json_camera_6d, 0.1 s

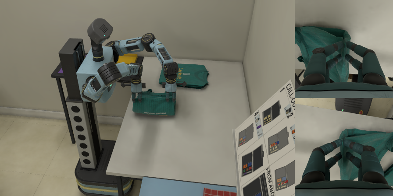R -61 12 1854, 2 79 61, 1 -61 79, 1, tips 19 -11 129, 19 6 128, -19 10 129, -19 -8 128. L 140 10 1848, 3 79 61, -1 61 -79, 2, tips 18 11 129, 19 -8 128, -19 -9 129, -19 9 129. Base. Camera 1270, -3 -79 -61
{"right": {"position": [-0.061, 0.012, 1.854], "rotation": [-1.000, 0.008, 0.025, 0.015, -0.608, 0.794], "gripper": 0.001, "thumb": [0.019, -0.011, 0.129], "index": [0.019, 0.006, 0.128], "middle": [-0.019, 0.010, 0.129], "ring": [-0.019, -0.008, 0.128]}, "left": {"position": [0.140, 0.010, 1.848], "rotation": [0.999, -0.016, -0.028, -0.012, 0.609, -0.793], "gripper": 0.002, "thumb": [0.018, 0.011, 0.129], "index": [0.019, -0.008, 0.128], "middle": [-0.019, -0.009, 0.129], "ring": [-0.019, 0.009, 0.129]}, "base": [0.000, 0.000, 0.000]}

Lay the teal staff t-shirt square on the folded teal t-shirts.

{"right": {"position": [-0.061, 0.012, 1.853], "rotation": [-0.999, 0.017, 0.031, 0.014, -0.611, 0.792], "gripper": 0.000, "thumb": [0.019, 0.010, 0.117], "index": [0.019, -0.022, 0.108], "middle": [-0.019, -0.022, 0.107], "ring": [-0.019, 0.022, 0.108]}, "left": {"position": [0.140, 0.010, 1.848], "rotation": [0.999, -0.016, -0.028, -0.013, 0.608, -0.793], "gripper": 0.001, "thumb": [0.018, -0.011, 0.117], "index": [0.019, 0.022, 0.107], "middle": [-0.019, 0.022, 0.107], "ring": [-0.019, -0.023, 0.107]}, "base": [0.000, 0.000, 0.000]}
